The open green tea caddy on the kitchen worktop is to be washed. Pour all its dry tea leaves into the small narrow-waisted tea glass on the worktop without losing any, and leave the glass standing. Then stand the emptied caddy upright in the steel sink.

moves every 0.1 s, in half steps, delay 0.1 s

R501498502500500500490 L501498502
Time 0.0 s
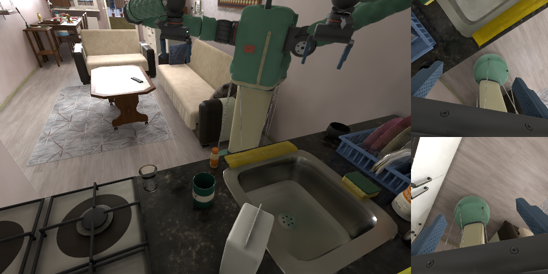C536 R471558476500600500408500540110e402522579 L610546436500600500408500540110e727466480

R501500498499502498500
R505504488501506498500
R508510469504510493500
R512518447506516490500
R517528427506522486500
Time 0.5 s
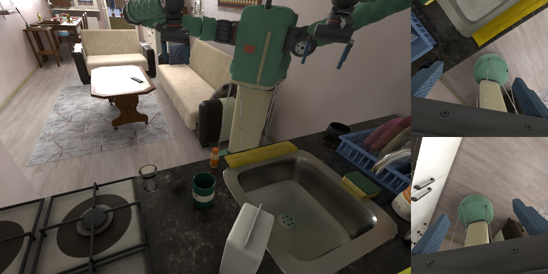C536 R472560470504600502411503545100e402523576 L610546436500600500408500540110e726466480

R520534415508524483500e521512421
R520536409508526483500e526514416
R519534405508526483500
R520536407506526484500
R521536405506526486500
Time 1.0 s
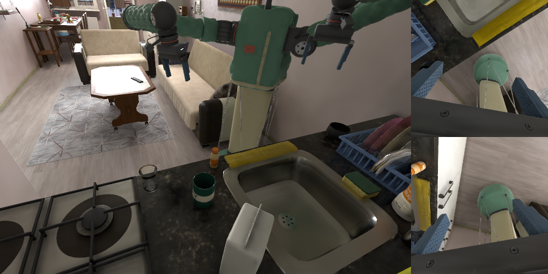C536 R477570446520598507425511565100e407527557 L610546436500600500408500540110e726466480

R521536405506524486500
R519536405506524484500e542528413
R519538405506524484500
R519536405506524484500
R519538405506526484500
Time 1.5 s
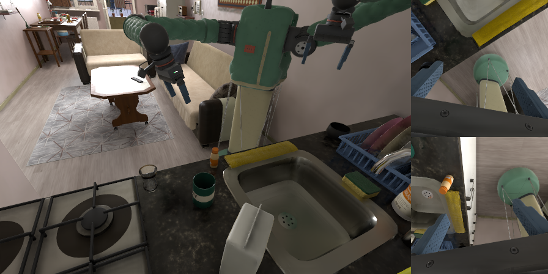C536 R482581419536593508443515581100e416533536 L610546436500600500408500540110e727466480

R519538405506526484500
R521538405506526484500
R520538407508526483500e567540419
R521540405508528483500e573538419
R520540407508528483500
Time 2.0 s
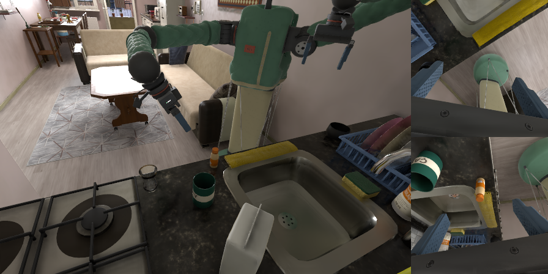C536 R488593390553585504470514594100e433545513 L610546436500600500408500540110e727466480

R519540412507530481500
R520540415507532481500
R518538424507530481500
R517534435507530481500
R516532446509530481500
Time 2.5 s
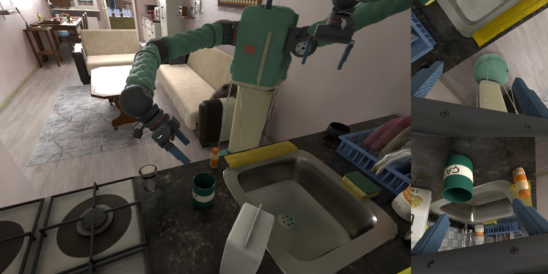C536 R492604369565576496496510599100e447554501 L610546436500600500408500540110e727466480

R513526459507530481500
R513522471506526484500
R506516484504522486500
R507508494504516491500
R502506501503510495500
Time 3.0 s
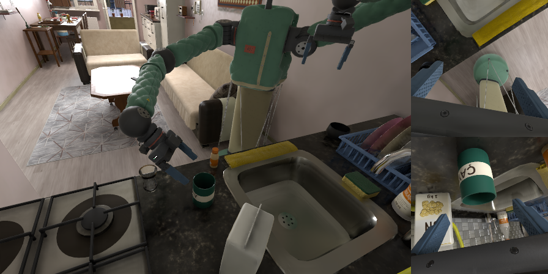C536 R496611360574566484520501598100e454563496 L610546436500600500408500540110e727466480

R502498501501506496500
hold
R499496502500500500500
hold
L499496504
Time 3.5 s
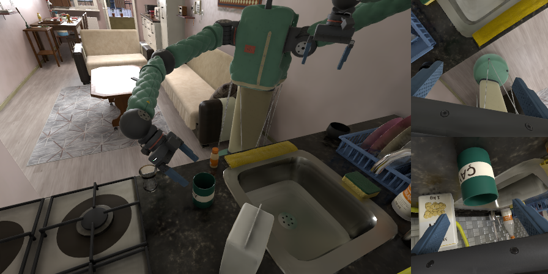C536 R496611359574564482524500597100e454564497 L610546436500600500408500540110e727466480

R505502505
R513512503
R523526500
R532540497
R539550497
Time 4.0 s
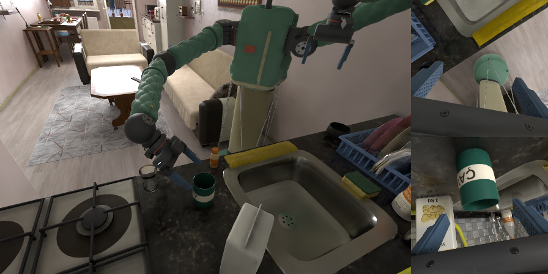C536 R501617358575564482523500597100e457567495 L610546436500600500408500540110e727466480

R537550498
R532542497
R525532499
R517524501
R511512501
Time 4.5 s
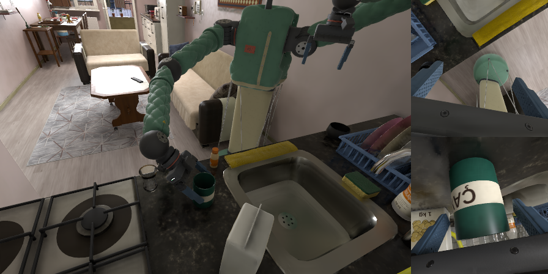C536 R508628357574564482523500597100e462573493 L610546436500600500408500540110e727466480

R507504502
hold
R499498504498500501464
hold
R499496504500500500500
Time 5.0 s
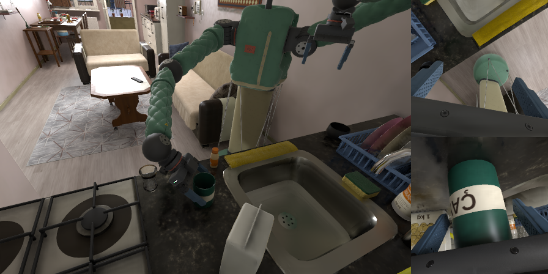C536 R510630356574564482523500597100e463574493 L610546436500600500408500540110e727466480

hold
hold
hold
hold
hold
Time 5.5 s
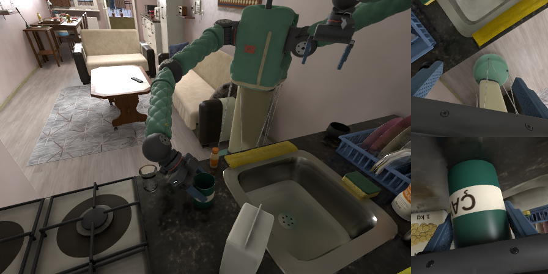C536 R510630356574564482523500597072e463574493 L610546436500600500408500540110e727466480

R499484504500500500490
R497468505501500502500
R493444506502500506500
R490424507501498512500e511444478
R477410508504496522500e512424478
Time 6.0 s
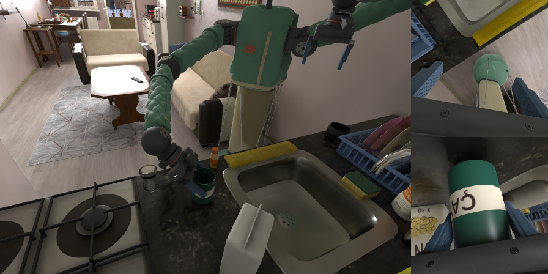C536 R509622357572567483523500597072e461571493 L610546436500600500408500540110e727466480

R463410510507496531500
R452424514508496535500
R442440514508494535500
R432456515506494536500
R423464515506494536500
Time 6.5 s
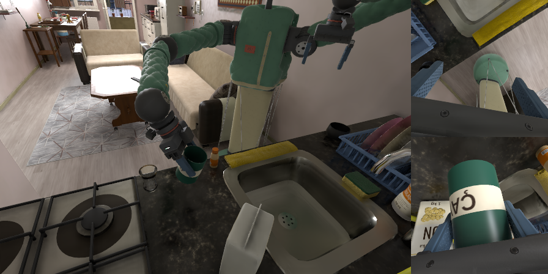C536 R497603359551586490519500598072e458549492 L610546436500600500408500540110e727466480

R418478519506494536500
R410484521506494536500
R406494520504496536500
R402502521504496536500
R404510521504494536500
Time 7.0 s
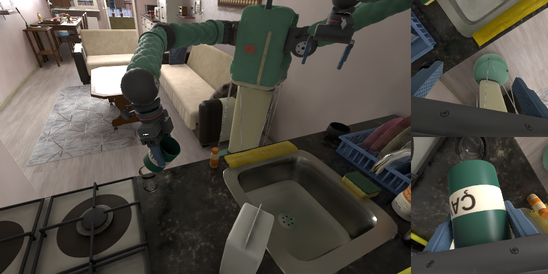C536 R474600363520598497514500599072e457536493 L610546436500600500408500540110e727466480

R406516520504494536500
R412520519504496536500
R419522516504496536500e531502479
R435526514504494536500e534506480
R451524512501494533500
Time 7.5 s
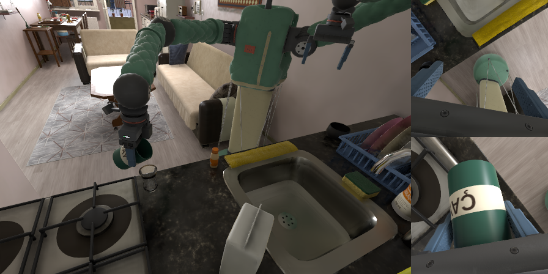C536 R449607368484599502509500600072e456531494 L610546436500600500408500540110e727466481

R469520509502496529500
R483514507502498522500
R493508506500498515500
R497504505500498508500
hold
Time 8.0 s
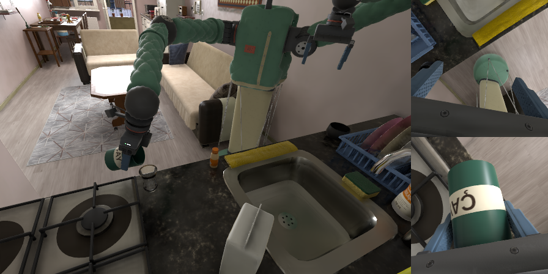C536 R444611369467594502506500600072e457530493 L610546436500600500408500540110e727466480

R501498504501500502500
hold
hold
hold
hold
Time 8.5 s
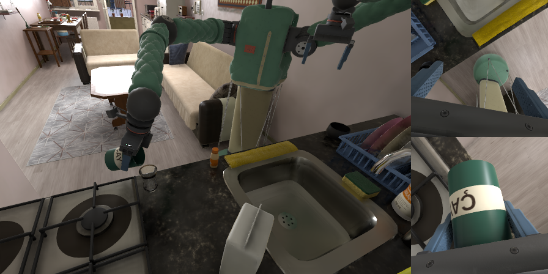C536 R445611368466594503506500600072e458530492 L610546436500600500408500540110e727466480

R500496506
R498494509
hold
hold
hold
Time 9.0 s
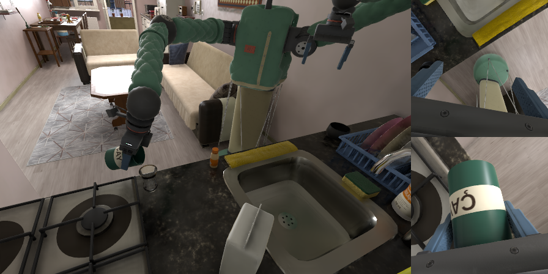C536 R444611369466594503506500600072e457530493 L610546436500600500408500540110e727466480

hold
hold
hold
hold
hold
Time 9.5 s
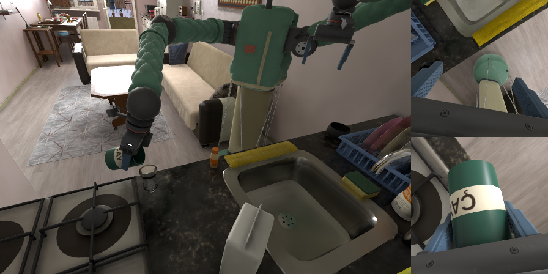C536 R445611369466594503506499600072e457530493 L610546436500600500408500540110e727466480

hold
hold
R501496504498500509500
R501496504499500517500
R501496502501500525500
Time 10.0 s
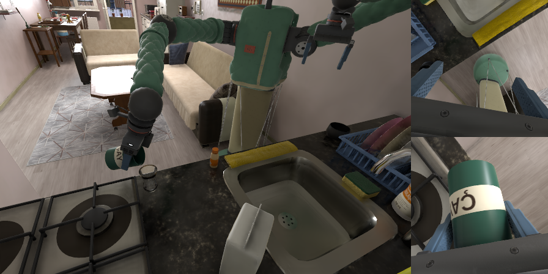C536 R445611369460592502506500600072e458529492 L610546436500600500408500540110e727466480

R500498500503500532500
R502502499502500537500
R504506501502500537500
R504504501502500535500e555536468
R505504503502500535500e550550469
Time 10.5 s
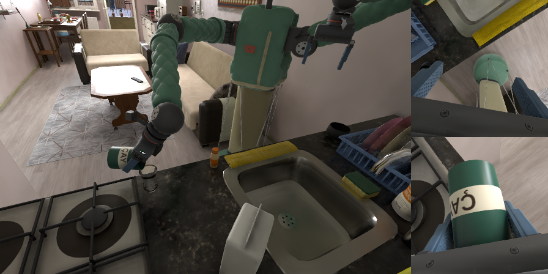C536 R445612368436577504506500600072e466528488 L610546436500600500408500540110e727466480

R505502505500500531500e542556472 L497496505
R504500505501500527500e539552477
R503494503500500521500
R503494503500500516500
R503494503501500510500
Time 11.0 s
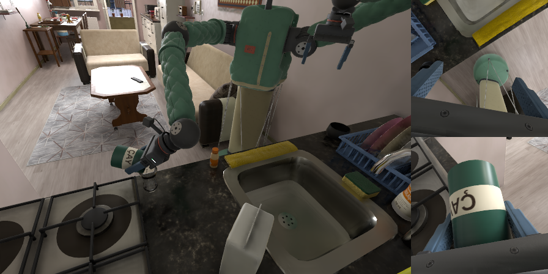C536 R447613368420559505506500600072e471534484 L610546436500600500408500540110e727466480

R501496504500500506500
R499496504499500504500
R499496504501500504500
R499496504501500504500
R501496504499500504500
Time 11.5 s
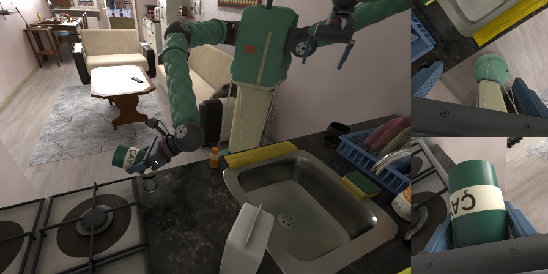C536 R447613368416555505506500600072e474534483 L610546436500600500408500540110e727466480

R501496504499500504500
R501496504501500504500
R499496504501500504500
R499496504499500504500
R499496504499500504500e520538488
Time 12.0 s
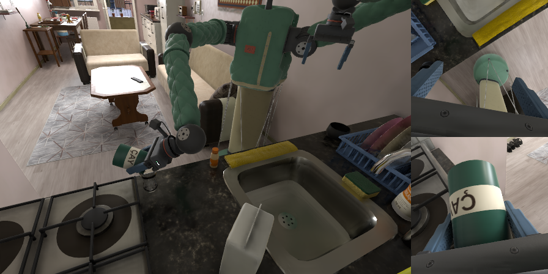C536 R447613368414551505506500600072e475535482 L610546436500600500408500540110e727466480

R501496504499500504500e518540491
R499498504501500504500e520542490 Le487504485
R501496504501500504500e522538490
R501494504499500504500e522532490
R501496504499500504500
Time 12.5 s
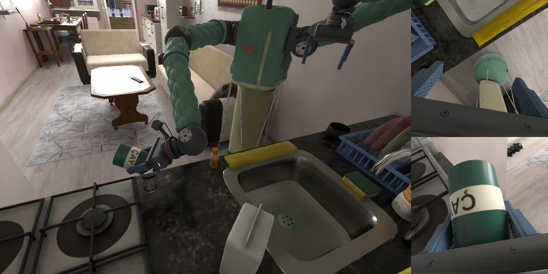C536 R448612368413548505506500600072e474538482 L610546436500600500408500540110e727466480

R501496504500500506500
hold
R501496504501500504500
R499496504501500504500
R501498504499500504500
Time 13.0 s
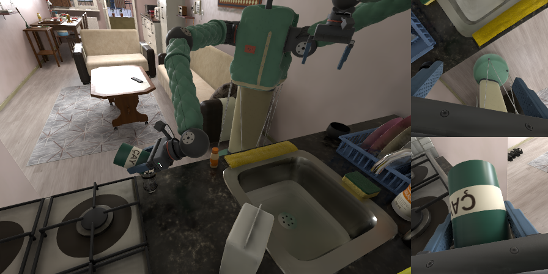C536 R448612368411544506506500600072e475538482 L610546436500600500408500540110e727466480

R499496504499500504500
R500496506501500504500
R500496506501500504500
R501496504499500504500
R501496504499500504500
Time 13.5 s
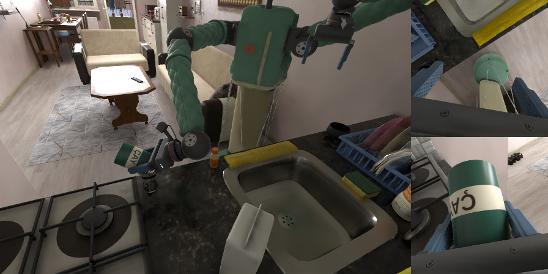C536 R449612368409541506506500600072e477539481 L610546436500600500408500540110e727466480

R501496504501500504500
R501496504501500504500
R501496504499500504500
R499496504499500504500
R499496504499500504500
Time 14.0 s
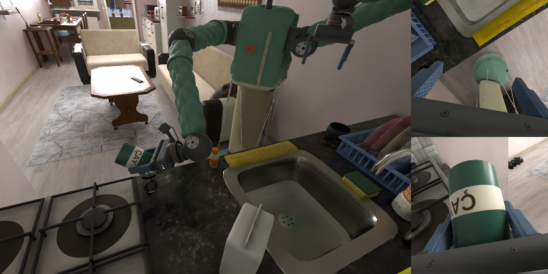C536 R449612368407537506506500600072e478539481 L610546436500600500408500540110e727466480

R501496504501500504500
R501496504501500504500
R501496504499500504500
R499496504499500504500
R499496504499500504500
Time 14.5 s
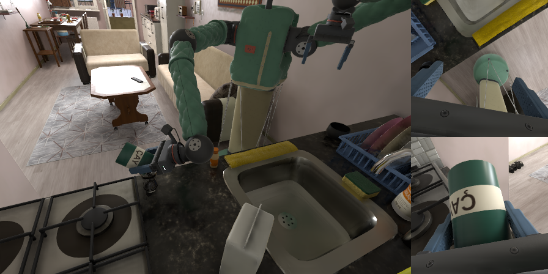C536 R449612368406534506506500600072e479540480 L610546436500600500408500540110e727466480

hold
hold
hold
R499496504
hold
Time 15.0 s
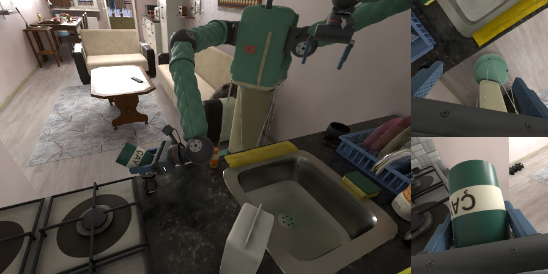C536 R449612368406532506506500600072e480540480 L610546436500600500408500540110e727466480

hold
hold
hold
hold
hold
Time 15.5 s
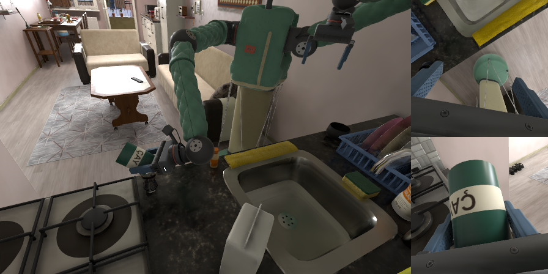C536 R449612368406532506506500600072e480540480 L610546436500600500408500540110e727466480

hold
hold
hold
hold
hold
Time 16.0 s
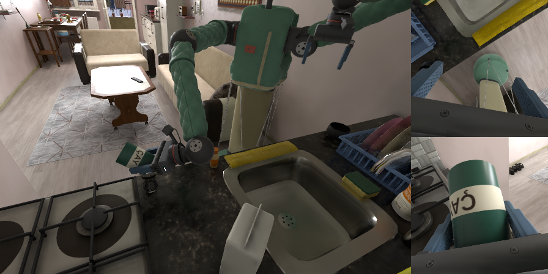C536 R449612368406533506506500600072e480540480 L610546436500600500408500540110e727466480

hold
hold
hold
hold
hold
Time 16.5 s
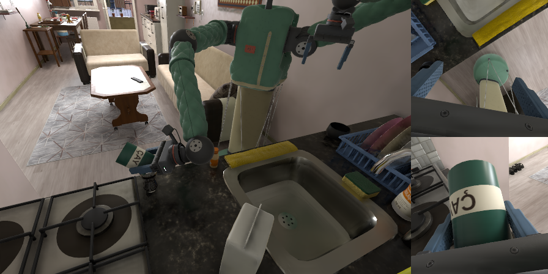C536 R449612368406533506506500600072e480540480 L610546436500600500408500540110e727466480

hold
hold
hold
hold
R499496504501500502500
R499494504501500504500
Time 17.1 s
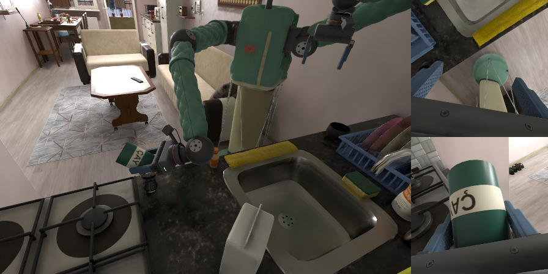C536 R449612368406532506506500600072e480540480 L610546436500600500408500540110e727466480

R501494504502500506500
R501496504500500506500
R501496504499500504500
R501494504499500504500
R501494504499500504500
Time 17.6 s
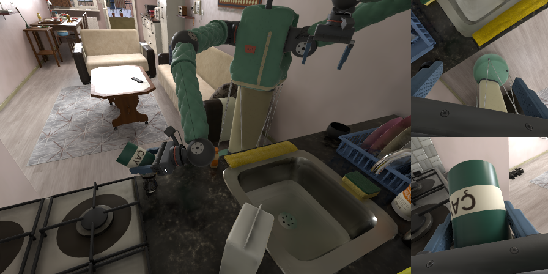C536 R450612368404528506506500600072e481541479 L610546436500600500408500540110e727466480

R501496504501500504500
R501496504501500504500
R501496504499500504500
R499496504500500506500
R499494504
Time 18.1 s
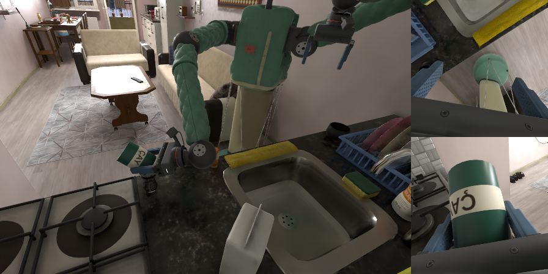C536 R450611368403524506506500600072e483542479 L610546436500600500408500540110e727466480

R501494504499500504500
R501494504499500504500
R501496504502500506500
hold
R499496504499500502500
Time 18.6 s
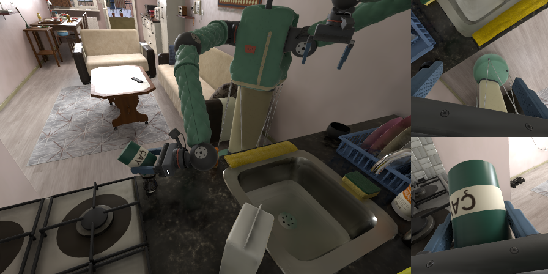C536 R451611368402520506506499600072e485543478 L610546436500600500408500540110e727466480

hold
hold
R501494504502500506500
R504490505501500510500e526544490
R505490505500500515500e528552490
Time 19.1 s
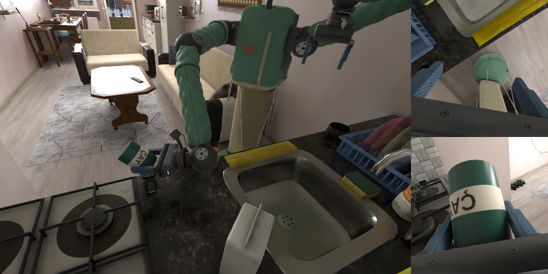C536 R451610368402516506506500600072e485543478 L610546436500600500408500540110e727466480

R504490505500500516500e531550491
R507490504500500516500
R505486503500500516500
R505490505502500514500
R504490505501500512500
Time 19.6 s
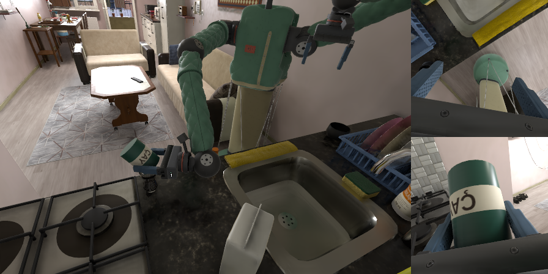C536 R453608368400502506506500600072e488547477 L610546436500600500408500540110e726466480

R501492504500500508500
R499494504499500504500
hold
hold
R499496504499500496500
R501494504500500492500
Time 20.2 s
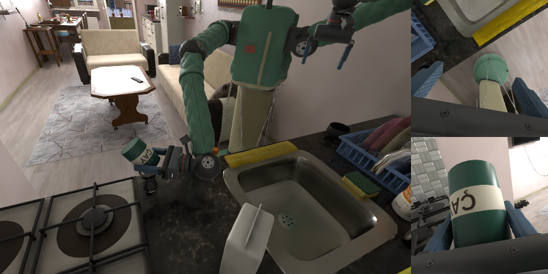C536 R453607368400497506506500600072e490548476 L610546436500600500408500540110e726466480

R504490505500500484500
R507486504499500475500
R515484502498500469500
R526486503497502466500
R538486502498502463500
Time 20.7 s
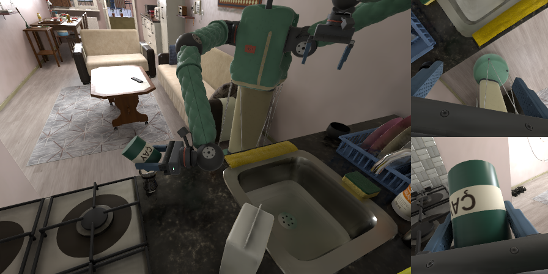C536 R455606367401514506506500600072e485542478 L610546436500600500408500540110e726466480

R544484500498502463500
R554488499498504463500
R562490499497506461500
R572490498495508462500
R575490500496510464500
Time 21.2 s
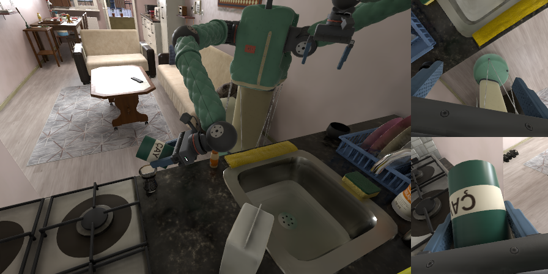C536 R471603366414550509510500600072e483536479 L610546436500600500408500540110e726466480

R585492499496512464500
R589496498494512464500
R595498498492512465500
R597498498493512467500
R601500497493514467500
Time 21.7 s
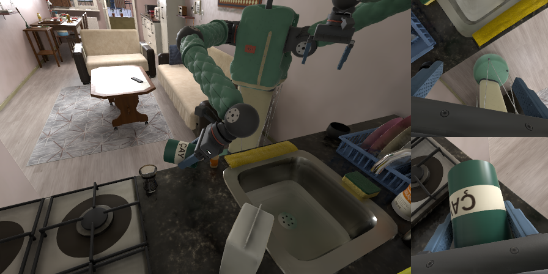C536 R494602364436576513521500598072e489538476 L610546436500600500408500540110e726466480

R605502495492514465500
R602504494491514467500
R605506495491516467500
R607508495489516468500
R606508493487516468500
